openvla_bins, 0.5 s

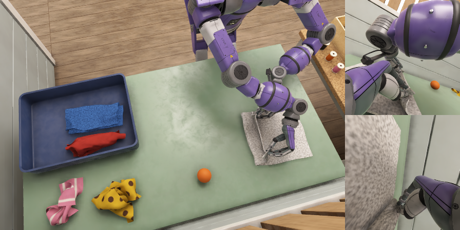R 428 164 1002, -73 59 33, 53 80 -26, 0, tips 16 36 124, 22 48 125, 3 45 124, -13 47 122. L 399 -2 1068, -74 65 19, -44 -67 60, 0, tips 15 -39 125, 21 -53 126, 3 -49 125, -12 -47 122. Base. Camera 1040, 1 -37 -93

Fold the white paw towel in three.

134 126 127 128 128 128 25 125 100 138 130 155 136 127 148 132 127 144 129 134 125 127 128 128 128 21 126 161 140 130 101 135 127 110 132 127 111 129 128 128 128
